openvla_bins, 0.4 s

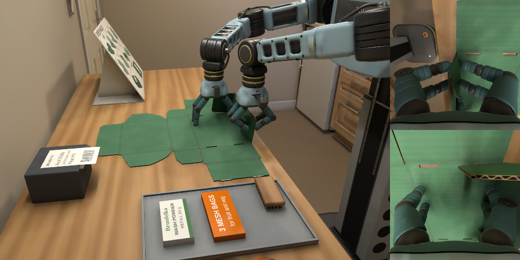R 60 -37 1044, 2 90 44, 99 -9 13, 106, tips 19 -61 131, 19 61 131, -19 61 131, -19 -61 131. L 158 -1 920, 2 90 44, -99 9 -13, 14, tips 18 18 111, 19 -12 109, -19 -12 109, -19 12 109. Base. Camera 1322, -2 -90 -44

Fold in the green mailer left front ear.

128 128 128 128 128 128 241 128 128 128 128 128 128 128 128 128 128 128 128 124 126 133 128 128 128 30 128 126 127 128 124 128 128 124 128 128 132 128 128 128 128
